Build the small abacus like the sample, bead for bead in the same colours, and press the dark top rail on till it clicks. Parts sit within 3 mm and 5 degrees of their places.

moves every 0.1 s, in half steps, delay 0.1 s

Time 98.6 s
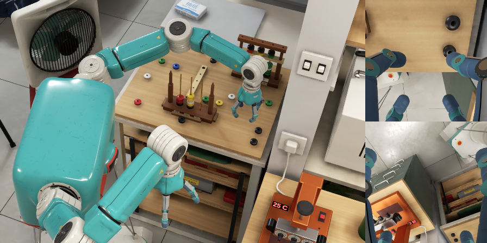C549 R498786436501600500505500600126t500427623i572500623m500572623r428500623e451768393 L568862572499600500591501541062t500538623i538500623m500462623r462500624e505806612

L538558475
L529542481
L520530486
L509514493
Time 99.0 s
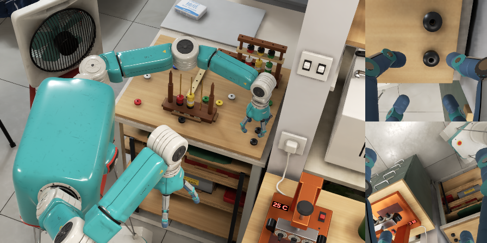C549 R498786436501600500505500600126t500427623i572500623m500572623r428500623e451768393 L576875567500600500591500541062t500538623i538500623m500462623r462500624e510815600

hold
hold
hold
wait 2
L498494500
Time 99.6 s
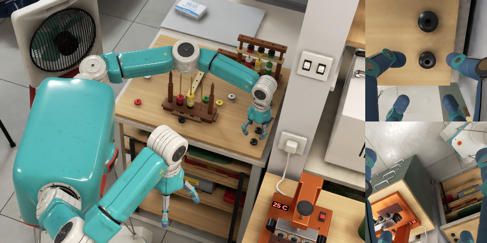C549 R498786436501600500505500600126t500427623i572500623m500572623r428500623e451768393 L576876566500600500591500541062t500538623i538500623m500462623r462500624e511817597

hold
hold
hold
L499516496t500495500i495500500m500505500r506500500
L499534494
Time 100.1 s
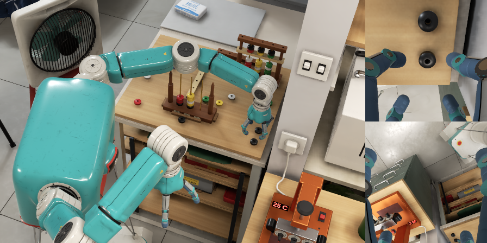C549 R498786436501600500505500600126t500427623i572500623m500572623r428500623e451768393 L576876566500600500591500541062t500538623i538500623m500462623r462500624e511816597

L501546496t500495500i494500500m500505500
L500548498t500494500i494500500m500505500r506500500
L498544498t500494500i494500500m500505500r506500500
L498534500500500498500t500494500i494500500m500505500r506500500
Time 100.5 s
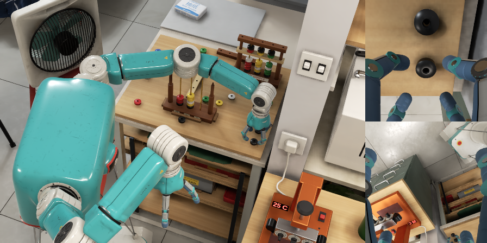C549 R498786436501600500505500600126t500427623i572500623m500572623r428500623e451768393 L577885565500600500591500541051t500532623i532500623m500467623r468500624e511822596

L498522500t500494500i494500500m500505500r506500500
L498512500t500495500i494500500m500505500r506500500
L498506500t500495500i494500500m500505500r506500500
L498502500t500495500i494500500m500505500r506500500
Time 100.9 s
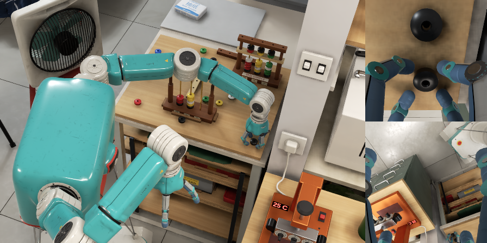C549 R498786436501600500505500600126t500427623i572500623m500572623r428500623e451768393 L577891565500600500591500541038t500524623i525500624m500473623r475500624e511825596

Lt500495500i494500500m500505500r506500500
Lt500495500i494500500m500505500r507500499
Lt500494500i494500500m500505500r507500499
Lt500494500m500505500r505500499
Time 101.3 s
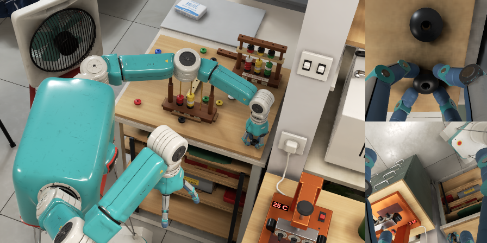C549 R498786436501600500505500600126t500427623i572500623m500572623r428500623e451768393 L577892565501600500591500541027t500519623i519500624m500478623r480500624e511825596

Lt500499500i497500499m500501500r503500499
Lt500496497i492500496m500506497r508500496
L498490502t500494496i489500494m500509495r512500494
L496476503i489500495m500509496r511500495
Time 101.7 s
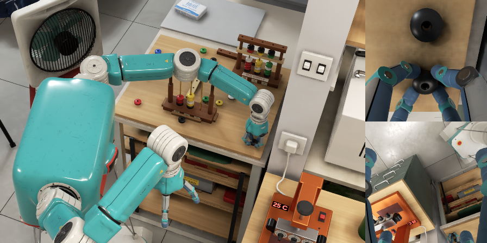C549 R498786436501600500505500600126t500427623i572500623m500572623r428500623e451768393 L577892565500600500591500541024t500517624i518500624m500480624r481500624e511825596

L489454507
L482440512i490500496
L471426521
L458418527
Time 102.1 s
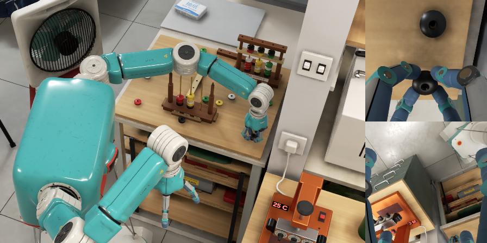C549 R498786436501600500505500600126t500427623i572500623m500572623r428500623e451768393 L575884567501600500591499541022t500516623i517500624m500481623r482500623e510820600

L449414534
L445416539e466444564
L444418541500500502500e460446559
L443418539
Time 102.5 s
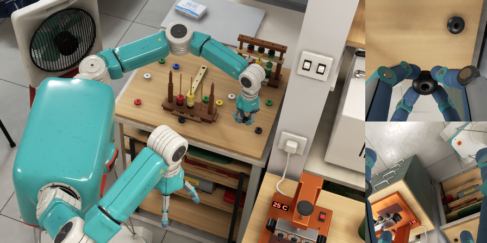C549 R498786436501600500505500600126t500427623i572500623m500572623r428500623e451768393 L565867574501600500591499541022t500516623i517500624m500481623r482500623e504808614

L443418539
L443416539
L442420541
L438426542
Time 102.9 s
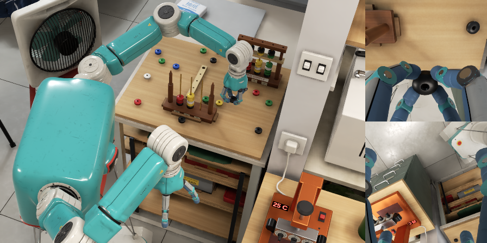C549 R498786436501600500505500600126t500427623i572500623m500572623r428500623e451768393 L553849582501600500591499541022t500516623i517500624m500481623r482500623e494798626

L431440550
L425456553
L429478549
L438496542
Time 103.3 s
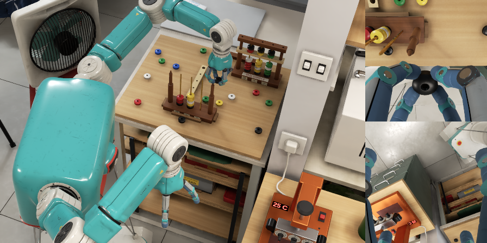C549 R498786436501600500505500600126t500427623i572500623m500572623r428500623e451768393 L539837593501600500591499541022t500516623i517500624m500481623r482500623e481794638

L454504532
L469506522
L485504510
L494500503
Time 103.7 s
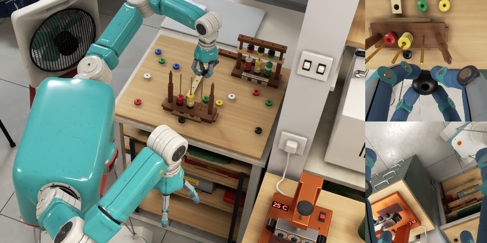C549 R498786436501600500505500600126t500427623i572500623m500572623r428500623e451768393 L528837600501600500591499541022t500516623i517500624m500481623r482500623e471794645

hold
hold
L500516502
L502534502
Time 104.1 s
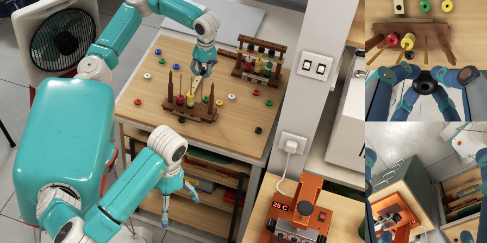C549 R498786436501600500505500600126t500427623i572500623m500572623r428500623e451768393 L528838601500600500591500541022t500516623i517500624m500481623r482500623e471795645

L502536502
L500524500
L498518500e498500502
L498518502e498500502
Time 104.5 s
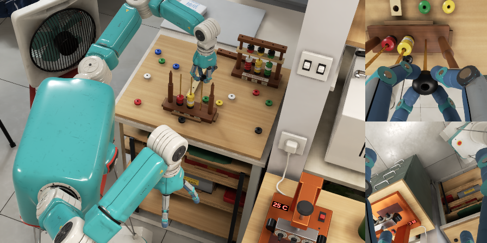C549 R498786436501600500505500600126t500427623i572500623m500572623r428500623e451768393 L528845601500600500591500541022t500516623i517500624m500481623r482500623e471797646

L498524502e500504502
L498536500
L498558500
L498576500
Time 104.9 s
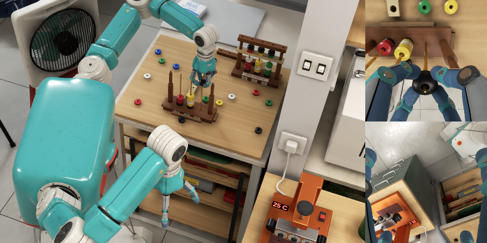C549 R498786436501600500505500600126t500427623i572500623m500572623r428500623e451768393 L528852601500600500591500541022t500516623i517500624m500481623r482500623e471797647

L498572500
L498556500
L498530500
L498508500
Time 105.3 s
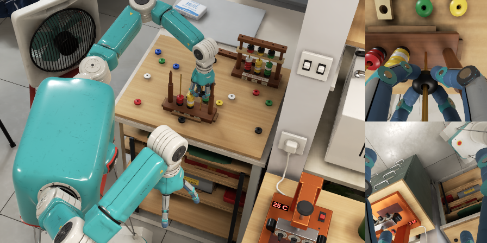C549 R498786436501600500505500600126t500427623i572500623m500572623r428500623e451768393 L528867601500600500591500541022t500516623i517500624m500481623r482500623e472802647

hold
hold
Lt500497499i495500498m500504499r505500498
Lt500501500i499500500m500501500r501500500
Lt500502500i502500500m500499500r498500500
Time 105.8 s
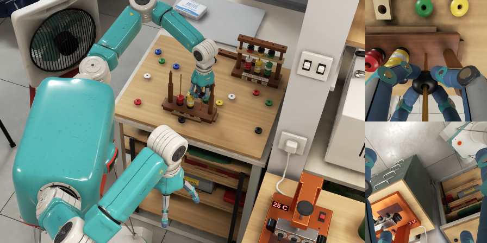C549 R498786436501600500505500600126t500427623i572500623m500572623r428500623e451768393 L528867601500600500591500541023t500516623i518500624m500480623r482500624e472802647

Lt500503500i503500500m500497500r497500500
Lt500503500i504500500m500496500r496500500
Lt500508500i508500500m500492500r493500500
Lt500516500i515500500m500484500r485500500
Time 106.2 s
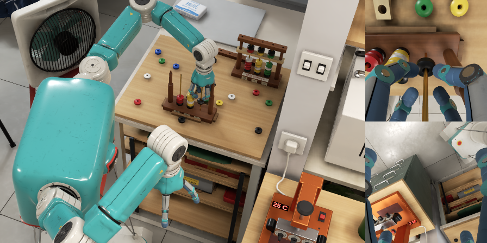C549 R498786436501600500505500600126t500427623i572500623m500572623r428500623e451768393 L528867601500600500591500541029t500520623i521500624m500477623r479500624e472802647

Lt500517500i516500499m500485500r484500499
Lm500490500r488500499
hold
hold
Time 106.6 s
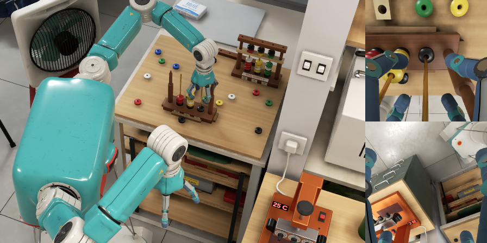C549 R498786436501600500505500600126t500427623i572500623m500572623r428500623e451768393 L528867601500600500591500541061t500537623i536500623m500463623r464500623e472802647

Lr499500500
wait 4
L500490500
L500478500
L500460500
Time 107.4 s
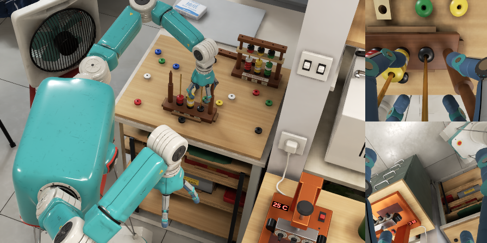C549 R498786436501600500505500600126t500427623i572500623m500572623r428500623e451768393 L528866601500600500591500541062t500538623i538500623m500463623r463500623e472802647

L498442500
L498422500
L500404500e493470493
L500402516
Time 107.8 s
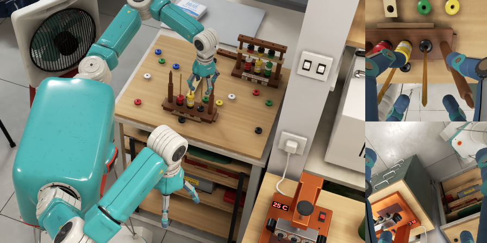C549 R498786436501600500505500600126t500427623i572500623m500572623r428500623e451768393 L528852601500600500591500541062t500538623i538500623m500463623r463500623e471799647

L501412540500502500500
L501438569
L503470587500504500500
L504504595
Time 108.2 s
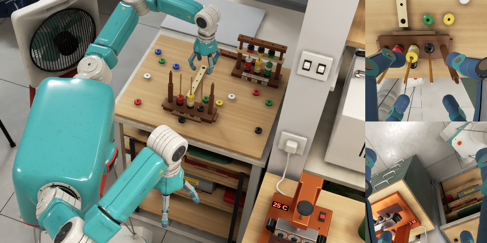C549 R498786436501600500505500600126t500427623i572500623m500572623r428500623e451768393 L529837612501600500592499540062t500538623i538500623m500463623r462500623e467795648

L504530595500504500500
L504546595500504500500
L502550593500504500500
L502550593502504500500
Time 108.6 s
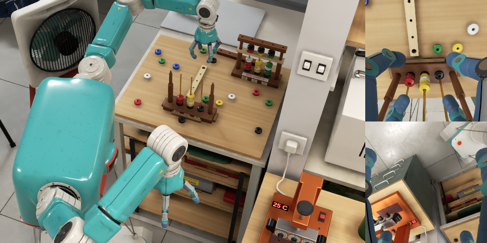C549 R498786436501600500505500600126t500427623i572500623m500572623r428500623e451768393 L530844632500600499593500537062t500538623i538500623m500463623r463500623e461798652

L502548593502504500500
L504548593500504500500
L504550593500504498500
L504550593500504498500
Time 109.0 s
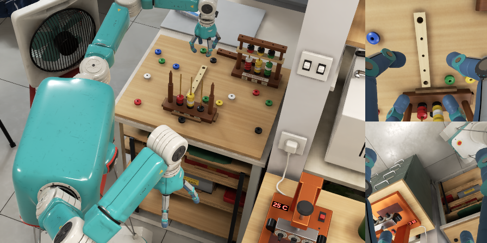C549 R498786436501600500505500600126t500427623i572500623m500572623r428500623e451768393 L531855653500600499594501534062t500538623i538500623m500463623r463500623e458802654

L504548593e516514498
L504548593502504500500e525512493
L504548591e533520492
L503544585500504500500
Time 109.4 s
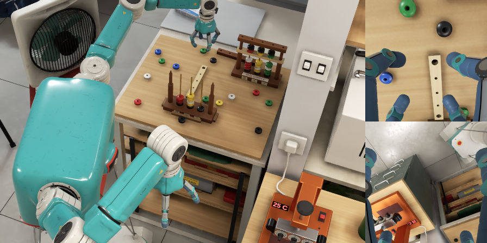C549 R498786436501600500505500600126t500427623i572500623m500572623r428500623e451768393 L532866673500600500595500531062t500538623i538500623m500463623r463500623e462805653

L503538575500504500500
L503530559
L500520544502502498500
L500510528
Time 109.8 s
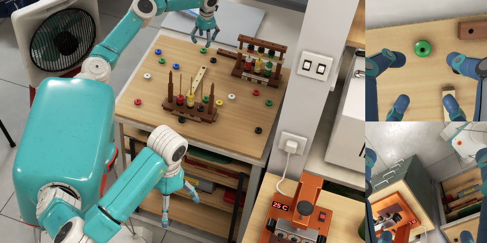C549 R498786436501600500505500600126t500427623i572500623m500572623r428500623e451768393 L533875688500600499596501529062t500538623i538500623m500463623r463500623e471812651

hold
hold
L498498500
hold
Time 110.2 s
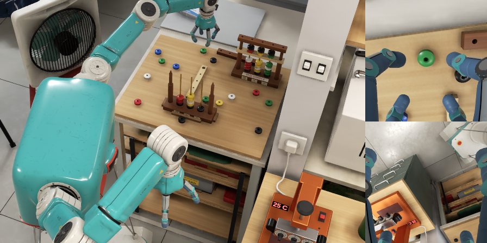C549 R498786436501600500505500600126t500427623i572500623m500572623r428500623e451768393 L533876690500600500596500529062t500538623i538500623m500463623r463500623e473814650

L498508500t500495500i495500500m500505500r505500500
L498524500
L500538500t500495500m500505500
L500548500t500494500i495500500m500505500r505500500
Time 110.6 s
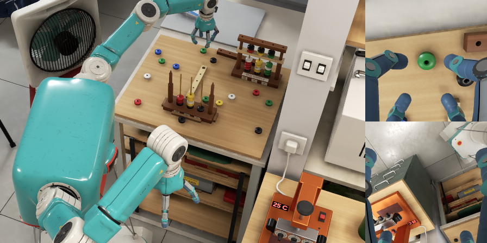C549 R498786436501600500505500600126t500427623i572500623m500572623r428500623e451768393 L533880690500600500596500529055t500534623i534500623m500466623r466500623e473816650

L498546500t500494500i495500500m500505500r505500500
L498540500t500494500i495500500m500505500
L500528500t500494500i495500500m500505500r505500500
L500518500t500494500i495500500m500505500r505500500
